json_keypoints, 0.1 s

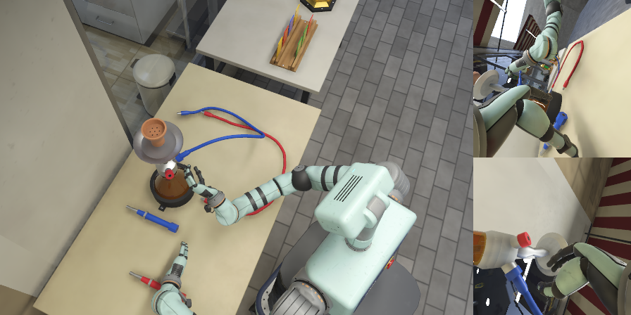R 605 77 1009, 88 -45 15, 18 61 77, 31, tips 13 18 104, 18 61 105, 4 61 106. L 467 306 837, 46 -24 -85, -27 88 -40, 81, tips 13 10 103, 18 -89 104, 3 -90 105. Base. Camera 97 431 2260, 30 -35 -89, -75 -66 0
{"right": {"points": [499.2, 130.9, 991.7, 600.1, 61.3, 989.8, 609.4, 92.1, 1028.8], "thumb": [12.8, 17.8, 104.1], "index": [17.6, 60.7, 105.2], "middle": [3.5, 61.0, 105.5]}, "left": {"points": [411.2, 334.9, 938.9, 453.2, 349.6, 816.6, 480.5, 261.5, 856.8], "thumb": [12.7, 10.4, 103.3], "index": [17.8, -89.1, 104.2], "middle": [3.4, -89.6, 105.2]}, "base": [0.0, 0.0, 0.000]}

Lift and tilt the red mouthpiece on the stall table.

{"right": {"points": [497.1, 137.7, 991.7, 598.1, 68.1, 990.6, 607.2, 99.0, 1029.3], "thumb": [12.9, 17.9, 104.1], "index": [17.2, 61.3, 105.5], "middle": [3.2, 60.6, 105.8]}, "left": {"points": [409.4, 341.2, 937.2, 451.6, 355.1, 814.9, 478.9, 267.3, 855.7], "thumb": [12.7, 10.2, 103.3], "index": [17.8, -89.0, 104.3], "middle": [3.4, -89.4, 105.3]}, "base": [-14.1, 44.9, 0.002]}
